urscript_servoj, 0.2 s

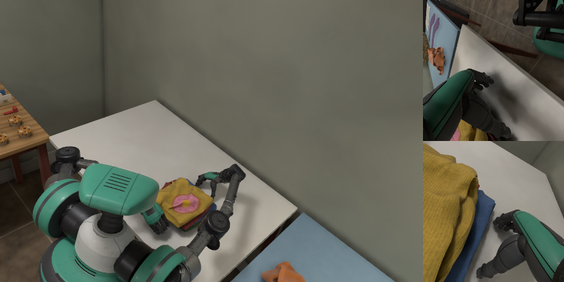R joints 98 5 -75 25 112 -78 -57, 670 -24 18, -20 6 -98, 25 97 1, 93, tips 15 -7 124, 21 101 125, 4 101 125, -12 102 122, -28 101 104. L joints 85 51 -72 142 73 -72 -30, 365 37 38, 47 9 -88, 30 92 26, 94, tips 15 8 124, 21 -101 125, 4 -101 125, -12 -101 122, -28 -101 104. Torso joints 141. Base. Camera -355 -477 1197, 71 33 -61, 54 -82 18
servoj([1.7100, 0.0954, -1.3026, 0.4412, 1.9473, -1.3674, -0.9927]) # right
rq_move(7) # right
set_thumb([0.015, -0.007, 0.124]) # right
set_index([0.021, 0.101, 0.125]) # right
set_middle([0.004, 0.101, 0.125]) # right
set_ring([-0.012, 0.102, 0.122]) # right
set_little([-0.028, 0.101, 0.104]) # right
servoj([1.4805, 0.8916, -1.2526, 2.4841, 1.2726, -1.2615, -0.5264]) # left
rq_move(5) # left
set_thumb([0.015, 0.008, 0.124]) # left
set_index([0.021, -0.101, 0.125]) # left
set_middle([0.004, -0.101, 0.125]) # left
set_ring([-0.012, -0.101, 0.122]) # left
set_little([-0.028, -0.101, 0.104]) # left
set_torso([0.141])
set_base([0.000, 0.000, 0.0000])

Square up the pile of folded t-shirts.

servoj([1.7017, 0.1181, -1.2983, 0.4864, 1.9493, -1.3666, -0.9784]) # right
set_middle([0.005, 0.102, 0.125]) # right
set_ring([-0.012, 0.101, 0.122]) # right
set_little([-0.028, 0.100, 0.105]) # right
servoj([1.4799, 0.8908, -1.2524, 2.4758, 1.2746, -1.2598, -0.5343]) # left
rq_move(3) # left
set_index([0.021, -0.102, 0.126]) # left
set_middle([0.004, -0.101, 0.126]) # left
set_ring([-0.012, -0.102, 0.121]) # left
set_base([0.000, 0.000, 0.0001])
